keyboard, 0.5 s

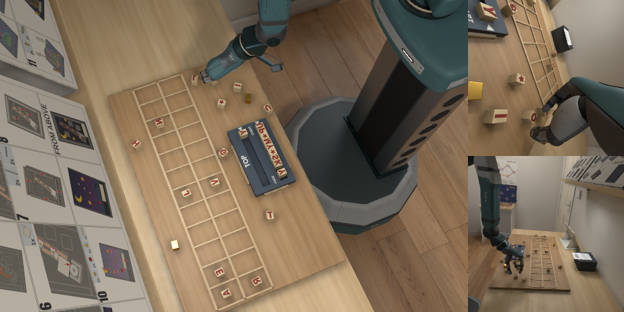R -28 1144 725, -25 90 36, -83 0 -56, 20, tips 15 23 125, 15 71 125, 7 44 74. Base. Camera 1206, 2 92 39, 100 -2 0

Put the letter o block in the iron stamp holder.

> a2 f19 s3 i1 q1 x8 thumb 0 6 0 index 0 -4 0
